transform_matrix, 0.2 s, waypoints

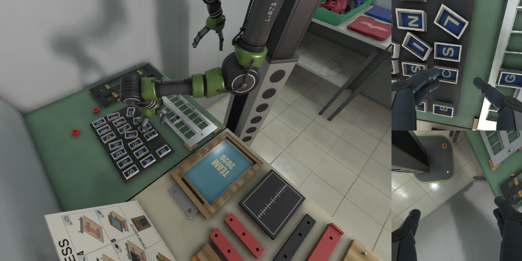R 80 -221 1037, 22 0 -98, 98 0 22, 126, tips 0 -75 146, 12 74 147, -12 74 147. L 401 148 903, 11 2 -99, -87 -49 -11, 59, tips 0 38 145, 12 -38 147, -12 -37 147. Base. Camera 336 647 1534, -14 -57 -81, -98 19 4
right matrix: 0.000 0.976 0.218 0.080 1.000 -0.001 0.001 -0.221 0.001 0.218 -0.976 1.037; gripper: 0.126; thumb: 0.000 -0.075 0.146; index: 0.012 0.074 0.147; middle: -0.012 0.074 0.147
left matrix: 0.486 -0.867 0.114 0.401 -0.873 -0.486 0.024 0.148 0.035 -0.112 -0.993 0.903; gripper: 0.059; thumb: 0.000 0.038 0.145; index: 0.012 -0.038 0.147; middle: -0.012 -0.037 0.147
base: 0.000 0.000 0.000

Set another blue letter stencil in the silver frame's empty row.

right matrix: 0.000 0.975 0.222 0.080 1.000 0.000 0.000 -0.221 0.000 0.222 -0.975 1.037
left matrix: 0.481 -0.867 0.132 0.526 -0.876 -0.482 0.029 0.215 0.039 -0.129 -0.991 0.903; thumb: 0.000 0.037 0.145; index: 0.012 -0.037 0.147
base: 0.000 0.000 -0.001
